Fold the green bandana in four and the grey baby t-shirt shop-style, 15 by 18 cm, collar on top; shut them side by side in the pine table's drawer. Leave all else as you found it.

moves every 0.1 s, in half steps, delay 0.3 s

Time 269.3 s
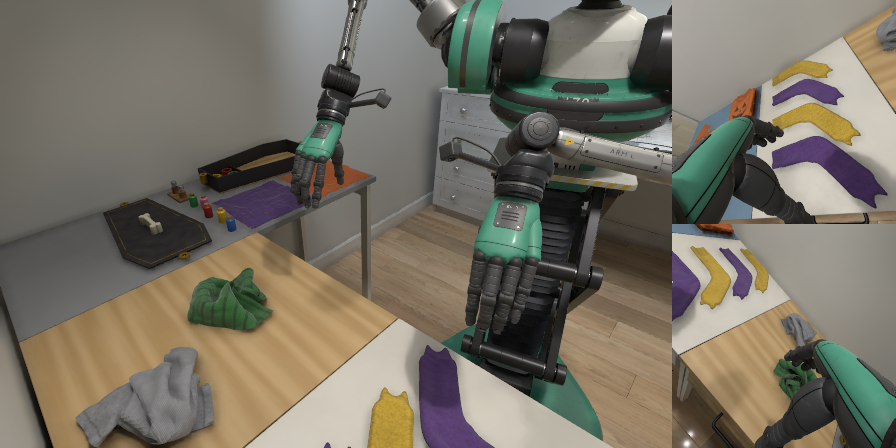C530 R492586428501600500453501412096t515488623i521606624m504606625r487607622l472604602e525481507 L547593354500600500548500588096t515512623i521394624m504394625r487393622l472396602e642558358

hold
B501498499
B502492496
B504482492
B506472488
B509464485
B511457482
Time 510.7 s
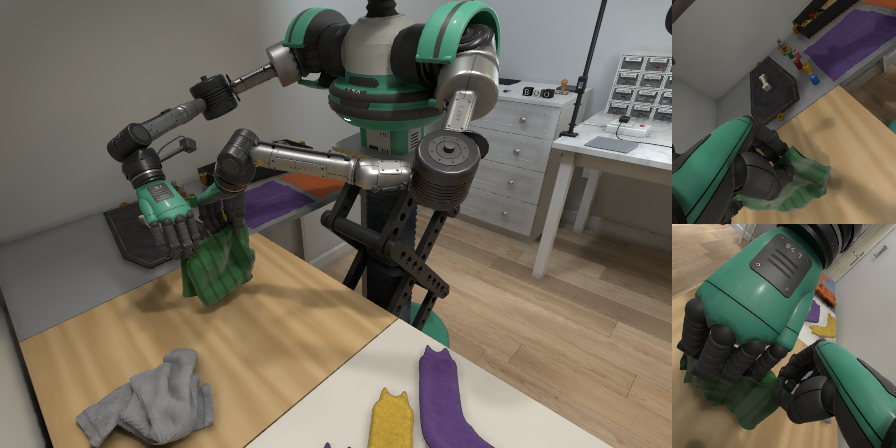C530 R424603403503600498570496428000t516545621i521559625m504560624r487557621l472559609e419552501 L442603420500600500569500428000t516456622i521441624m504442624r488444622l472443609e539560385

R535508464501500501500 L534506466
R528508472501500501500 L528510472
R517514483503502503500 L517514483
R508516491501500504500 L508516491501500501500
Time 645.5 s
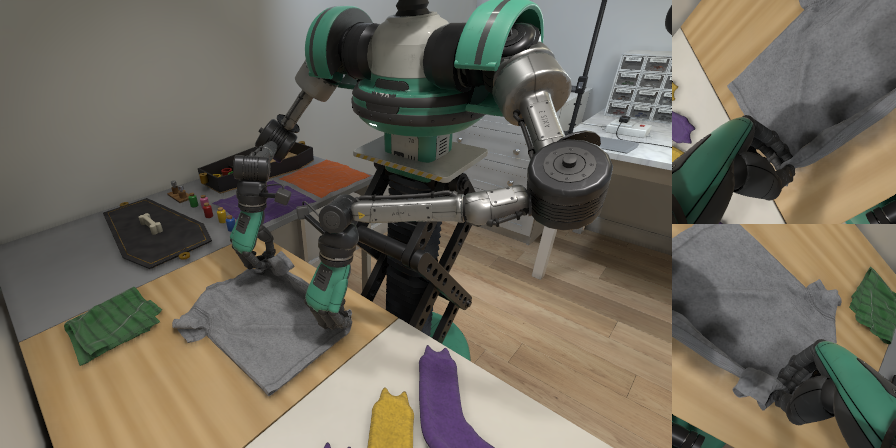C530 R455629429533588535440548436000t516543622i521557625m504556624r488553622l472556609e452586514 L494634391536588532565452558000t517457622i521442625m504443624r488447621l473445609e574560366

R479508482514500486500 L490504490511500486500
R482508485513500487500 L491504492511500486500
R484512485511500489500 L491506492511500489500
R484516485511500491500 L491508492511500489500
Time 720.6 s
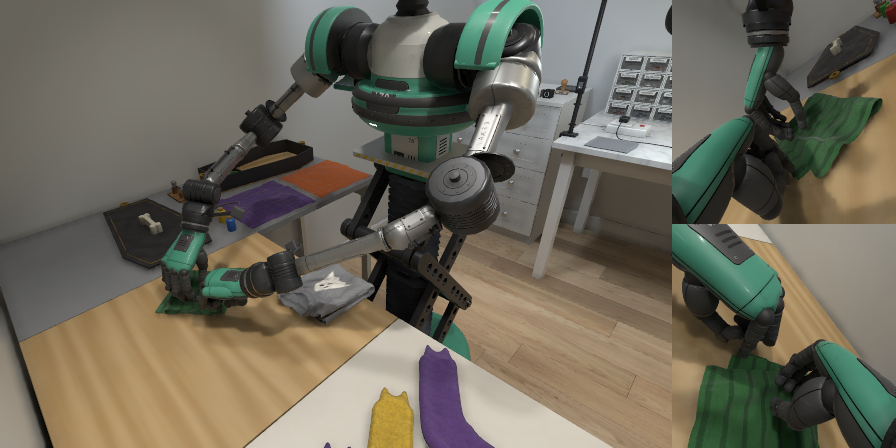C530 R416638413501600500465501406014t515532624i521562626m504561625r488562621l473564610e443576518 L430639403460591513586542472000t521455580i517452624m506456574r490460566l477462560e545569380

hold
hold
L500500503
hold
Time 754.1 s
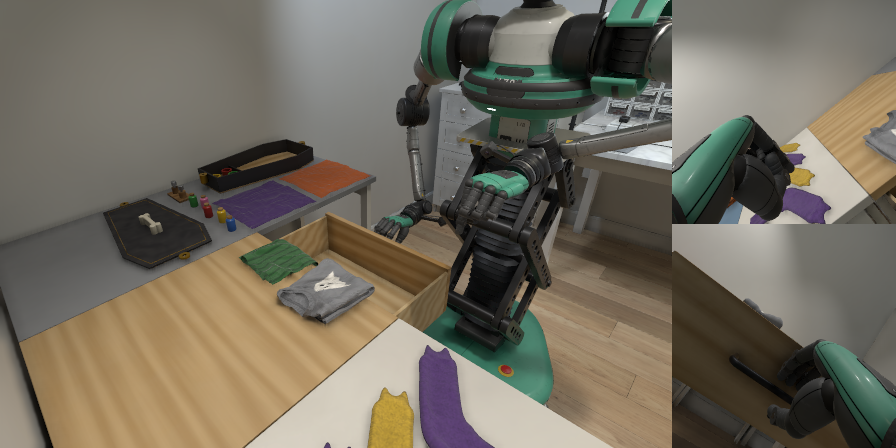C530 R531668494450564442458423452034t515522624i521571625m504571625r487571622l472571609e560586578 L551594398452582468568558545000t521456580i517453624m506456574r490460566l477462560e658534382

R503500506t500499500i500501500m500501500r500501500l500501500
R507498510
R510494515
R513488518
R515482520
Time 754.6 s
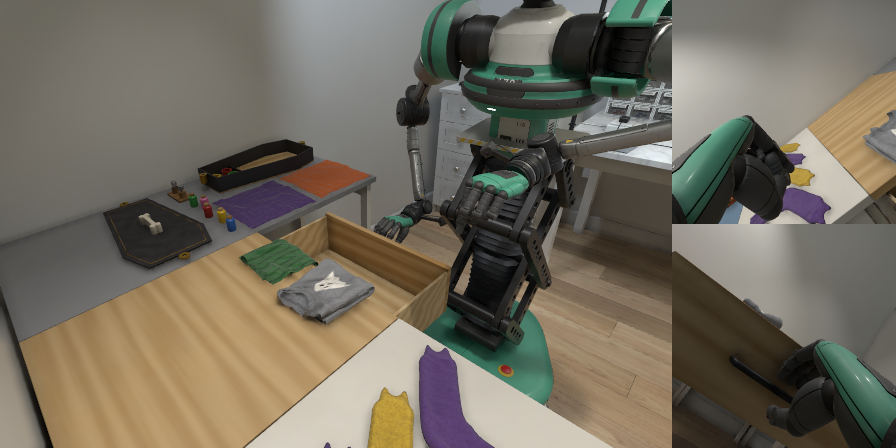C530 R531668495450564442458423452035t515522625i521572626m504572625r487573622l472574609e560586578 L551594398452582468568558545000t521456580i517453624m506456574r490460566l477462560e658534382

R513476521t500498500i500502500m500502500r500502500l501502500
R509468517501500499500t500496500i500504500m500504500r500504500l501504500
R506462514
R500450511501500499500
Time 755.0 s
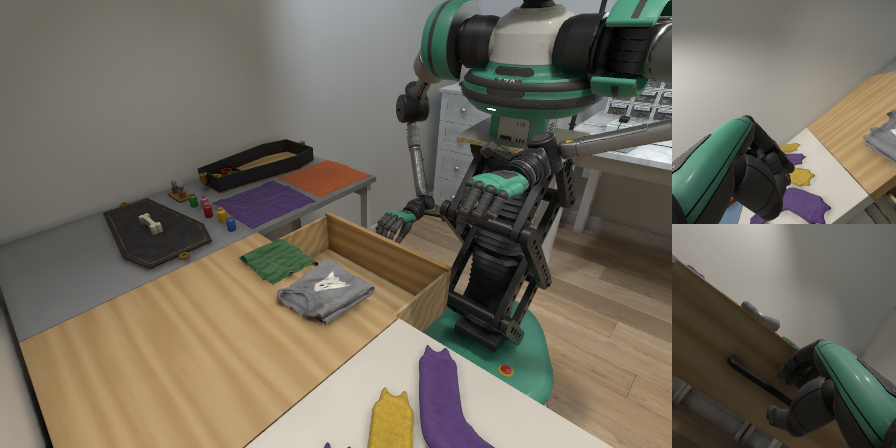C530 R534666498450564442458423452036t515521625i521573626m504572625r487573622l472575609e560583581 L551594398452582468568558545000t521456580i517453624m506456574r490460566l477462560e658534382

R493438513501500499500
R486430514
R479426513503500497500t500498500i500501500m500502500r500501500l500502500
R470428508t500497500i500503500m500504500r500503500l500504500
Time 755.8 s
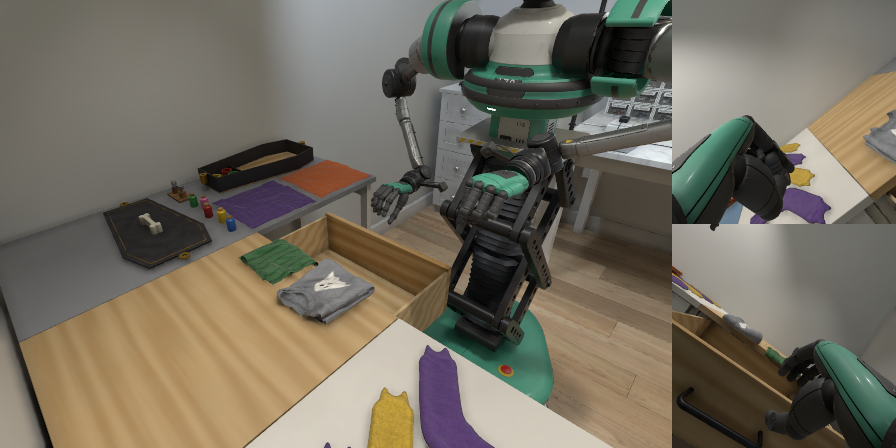C530 R530643504452568444456426449048t515515625i521578626m504579625r487579622l473581609e550565594 L552594398452582468568558545000t521456580i517453624m506456574r490460566l477462560e658534382

R420482459e487506490
R418494452499504501500e497526486
R417498448499504501500
R418498444499506501500
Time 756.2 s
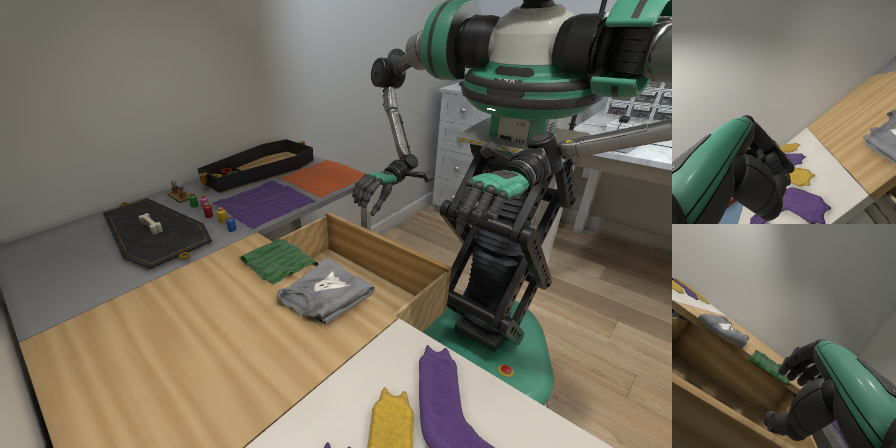C530 R515633498451569447453428449050t515515625i521579626m504580625r487580622l473582609e540556594 L551594398452582468568558545000t521456580i517453624m506456574r490460566l477462560e658534382

R420498442
R425500442500504500500
R432500446500504500500
R441502452499504501500
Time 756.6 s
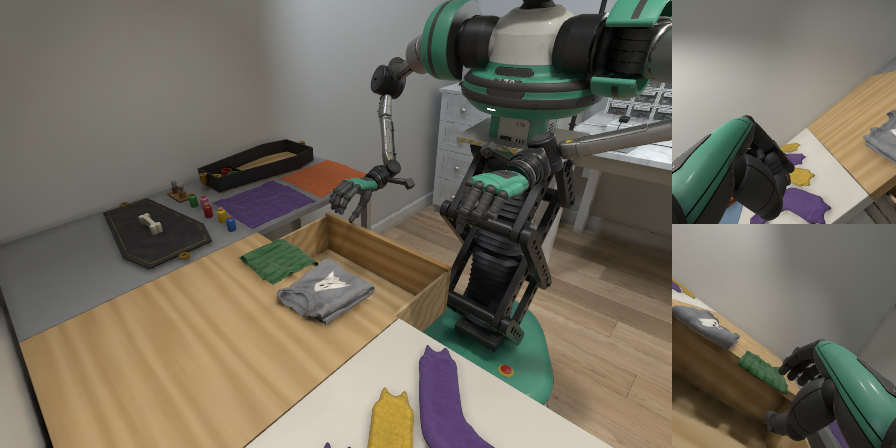C530 R499633487449569448452427451050t515515625i521579626m504580625r487580622l473582609e540563590 L551594398452582468568558545000t521456580i517453624m506456574r490460566l477462560e658534382

R447506457
R454512461
R458516463
R464518468499500501500
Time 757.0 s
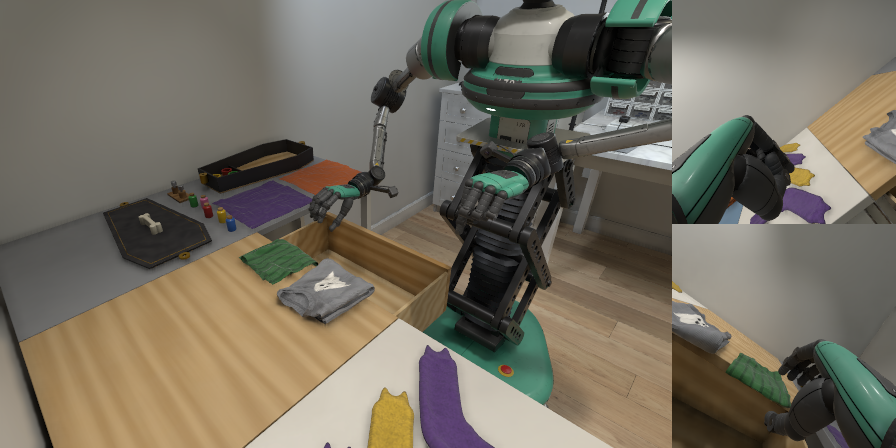C530 R485633476448568449451427453050t515515625i521579626m504580625r487580622l473582609e540572583 L551594398452582468568558545000t521456580i517453624m506456574r490460566l477462560e658534382

R473518474
R481514482
R488510489
R494506494
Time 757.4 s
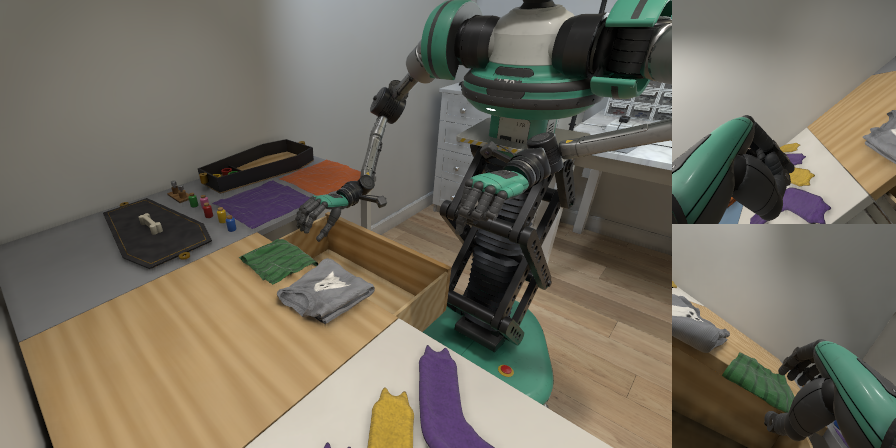C530 R477637469447567448452426453050t515515625i521579626m504580625r487580622l473582609e538580574 L551594398452582468568558545000t521456580i517453624m506456574r490460566l477462560e658534382

hold
hold
hold
hold
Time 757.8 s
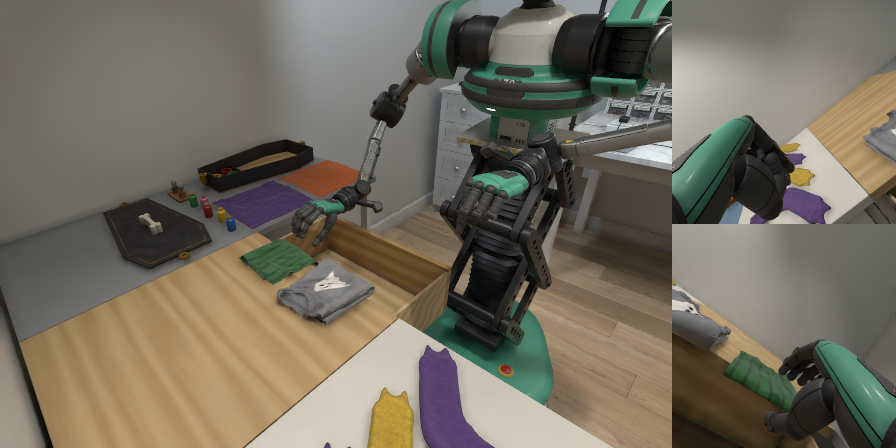C530 R475639467447567448452426453050t515515625i521579626m504580625r487580622l473582609e538581572 L551594398452582468568558545000t521456580i517453624m506456574r490460566l477462560e658534382

R497502500
R496508499
R493514496
R491518495
R489518492
R487516490t500502500i500498500m500498500r500498500l500498500
R486510489t500506500i500497500m500499500
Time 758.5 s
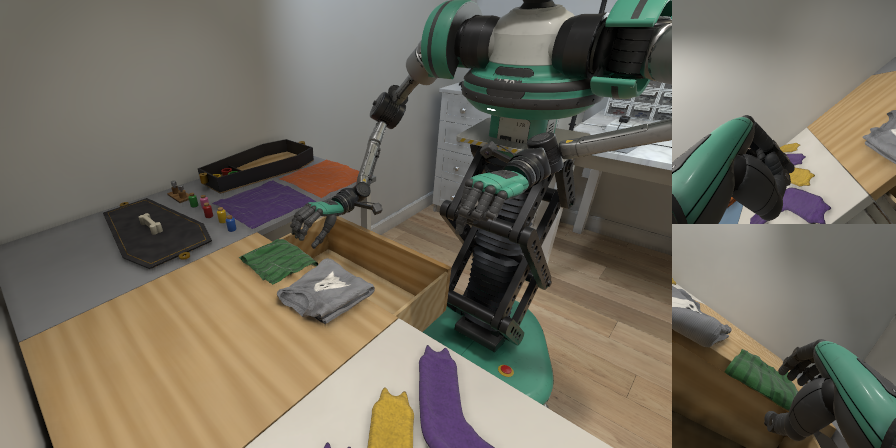C530 R474640466447567448452426453050t515515625i521579626m504580625r487580622l473582609e538582570 L551594398452582468568558545000t521456580i517453624m506456574r490460566l477462560e658534382

R484506488t500501500i500498500m500498500
R481502488
R483500486
R484500488
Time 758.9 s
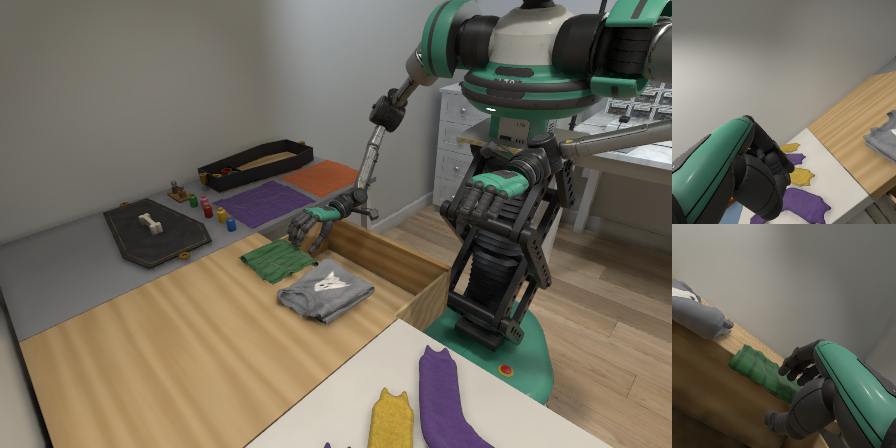C530 R472643465447567448452426453046t515517625i521578626m504579625r487578622l473581609e537584566 L551594398452582468568558545000t521456580i517453624m506456574r490460566l477462560e658534382

R487500488
R489500492
R491498492t500503500i500496500m500497500r500497500l500497500
Rt500508500i500494500m500491500r500491500l500492500
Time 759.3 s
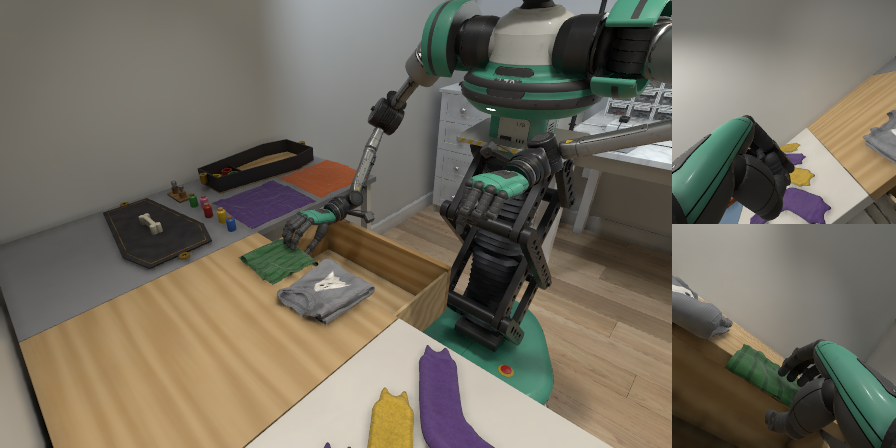C530 R468644462447567448452426453046t515516625i521577626m504578625r487578622l473580609e535585563 L551594398452582468568558545000t521456580i517453624m506456574r490460566l477462560e658534382

R499498499t500510500i500494500m500495500r500494500l500490500
Rt500505500i500493500m500495500r500494500l500495500
Ri500498500m500499500r500496500l500497500
R501498501t500504499i500496499m500497500r500493500l500494500
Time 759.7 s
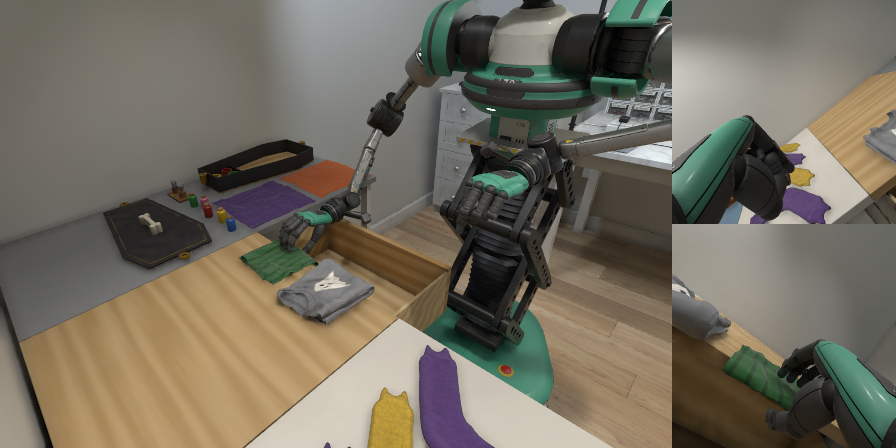C530 R466644460447567448452426453039t515519625i521573626m504574625r487574622l473577609e535585561 L551594398452582468568558545000t521456580i517453624m506456574r490460566l477462560e658534382

Rt500502500i500496500r500497500l500498500
R500496500t500504500i500494500m500495500r500494500l500495500
R500496500t500504500i500495500m500495500r500494500l500495500
Rt500505500i500494500m500495500r500494500
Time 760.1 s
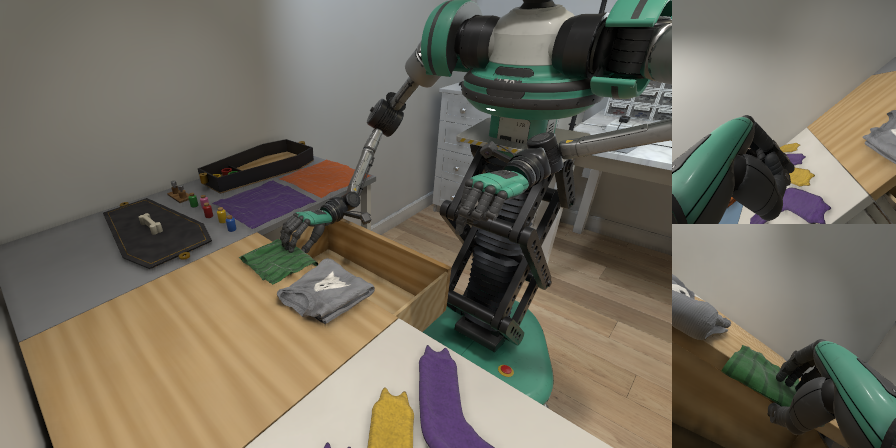C530 R466643460447567448452426453028t515525624i521568626m504569625r487567622l473569609e535585562 L551594398452582468568558545000t521456580i517453624m506456574r490460566l477462560e658534382

Rt500504500i500494500m500495500r501494500l500495500
Rt500504500i500494500m500495500r500494500l500495500
Rt500504500i500494500m500495500r500494500l500495500
Rt500505500i500493500m500495500r500494499l500495500
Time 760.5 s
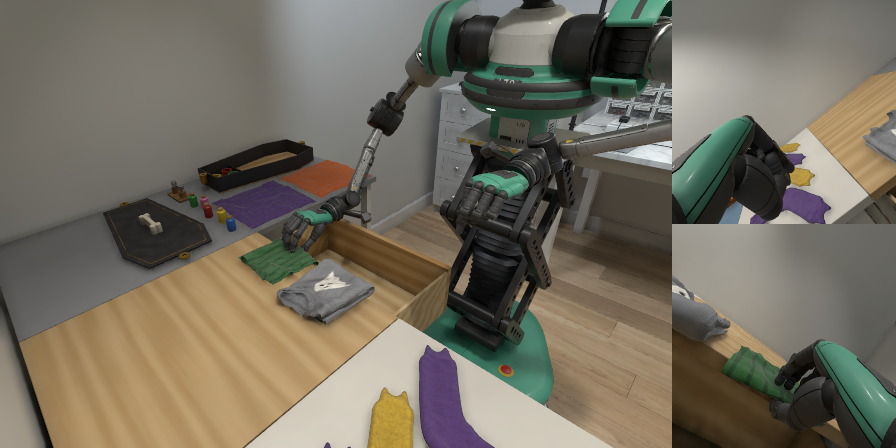C530 R466643460447567448452426453017t515530624i521561626m504564625r487560622l472563609e535585562 L551594398452582468568558545000t521456580i517453624m506456574r490460566l477462560e658534382

Rt500505500i500492499m500495500r500494499l500495500
Rt500506500i500491498m500494500r500494500l500494500
Rt500506500m500494500l500494500
Rt500508499m500494499
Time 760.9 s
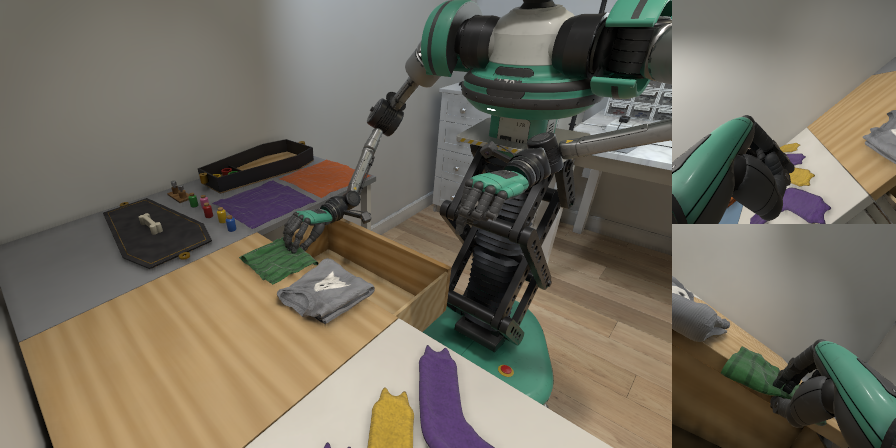C530 R466643460447567448452426453007t515535625i521556627m504557626r487552622l472557609e535585562 L552594398452582468568558545000t521456580i517453624m506456574r490460566l477462560e658534382

Rt500504498i499497499m500494499
Rt501511497i499495498m500498499
Rt501517495i499491497m500497498
Rt502524492i498489496m500496497
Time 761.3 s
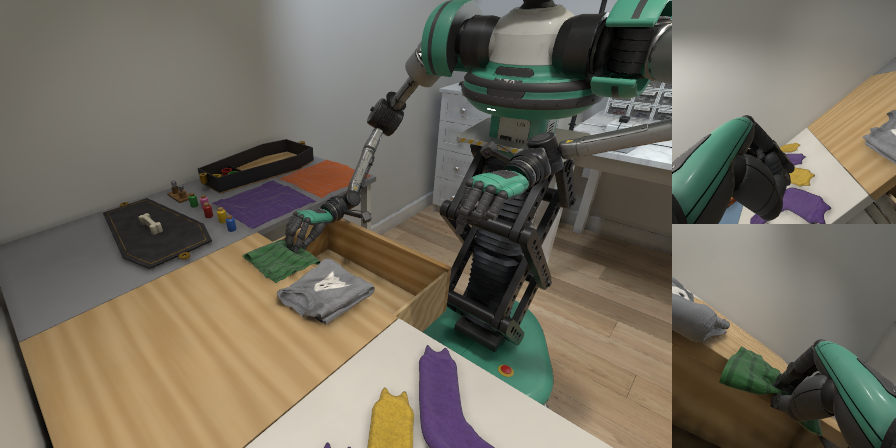C530 R467643460447567448452426453001t515536626i522551626m504552626r487547622l472550609e535585562 L552594398452582468568558545000t521456580i517453624m506456574r490460566l477462560e658534382

Ri498488495
Rt502522492
hold
hold
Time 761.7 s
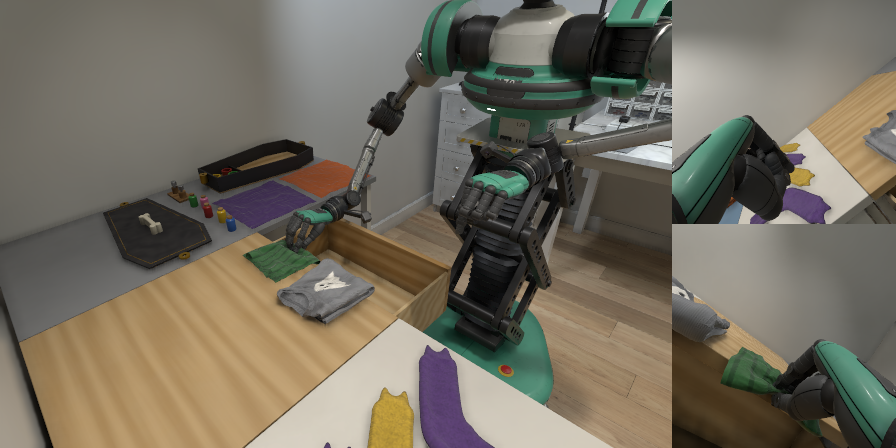C530 R467643460447567448452426453000t514537625i521551626m504552626r487547622l472549609e535585562 L552594398452582468568558545000t521456580i517453624m506456574r490460566l477462560e658534382

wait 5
R500496500
R500492500501500499500
R501486501503500497500
R504482504504502496500
R506478506506502494500
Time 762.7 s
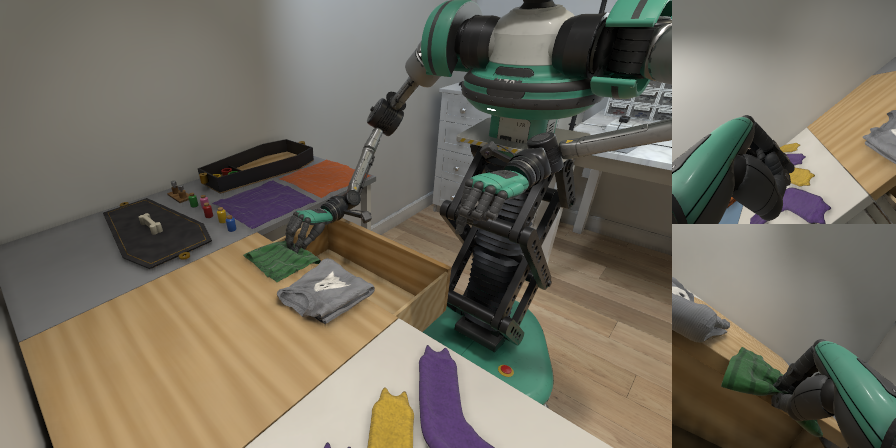C530 R467642460447567448452426453000t514537626i521550625m504551625r487547622l472549609e535585562 L552594398452582468568558545000t521456580i517453624m506456574r490460566l477462560e658534382

R507474507507500493500
R507472507507500493500
R509472505507500493500
R509474505507500493500
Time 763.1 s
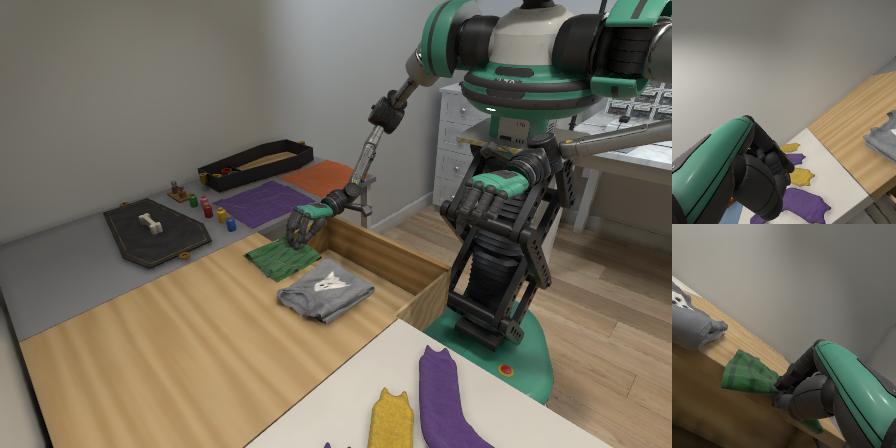C530 R467639461449571451449429451000t514537626i521550625m504551625r487547622l472549609e536584565 L551594398452582468568558545000t521456580i517453624m506456574r490460566l477462560e658534382

R506472506508500491500
R507474507508500491500
R510474507508500491500
R510474507508500491500
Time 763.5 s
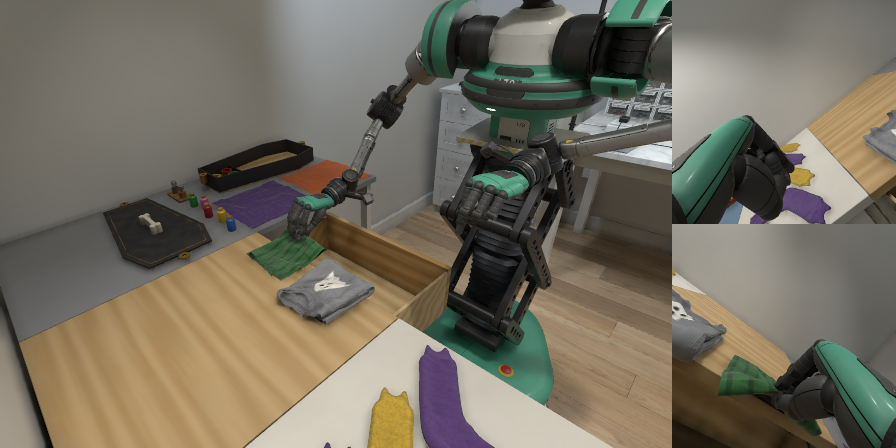C530 R469634463453576454446435448000t514537626i521550625m504551625r487547622l472549609e535581569 L551594398452582468568558545000t521456580i517453624m506456574r490460566l477462560e658534382

R510474507510500490500
R509474508508500491500
R511476508510500490500
R510474507510500490500
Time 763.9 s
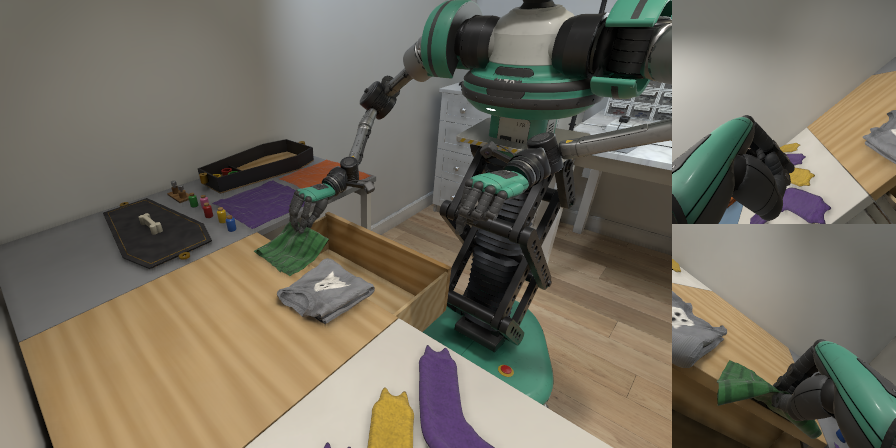C530 R471629464458581459442441444000t514537626i521550625m504551625r487547622l472549609e530574573 L551594398452582468568558545000t521456580i517453624m506456574r490460566l477462560e658534382

R509474508511500488500
R510476510511500488500
R512478511511500488500
R511478508510500490500
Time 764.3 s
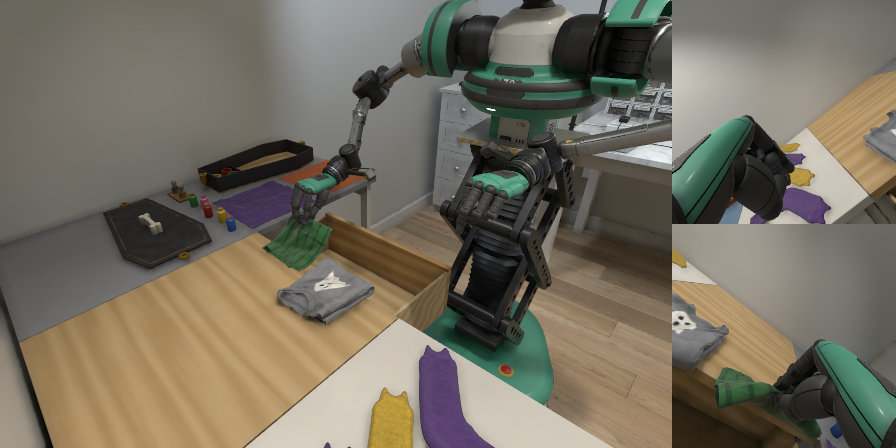C530 R474624466464586465438450440000t514537626i521550625m504551625r487547622l472549609e524566576 L551594398452582468568558545000t521456580i517453624m506456574r490460566l477462560e658534382

R510482507508500491500
R506486506507500493500
R504490504506500494500
R503494503
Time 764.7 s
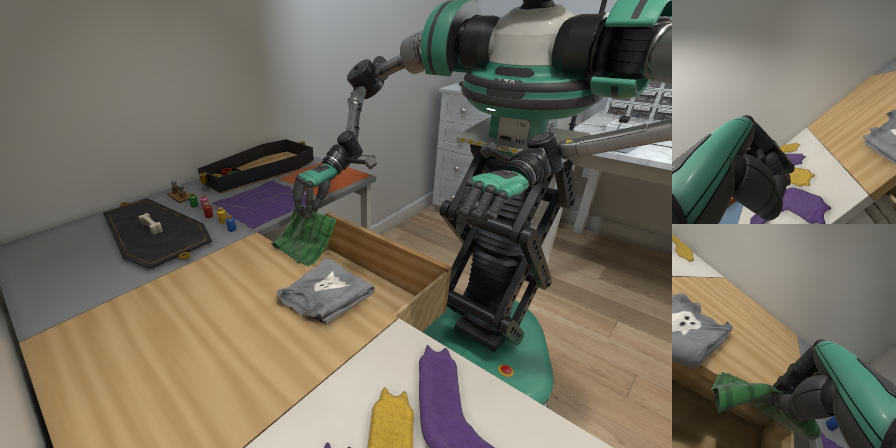C530 R476620468470591471435459437000t514537626i521550625m504551625r487547622l472549609e520558577 L551594398452582468568558545000t521456580i517453624m506456574r490460566l477462560e658534382

hold
hold
hold
hold
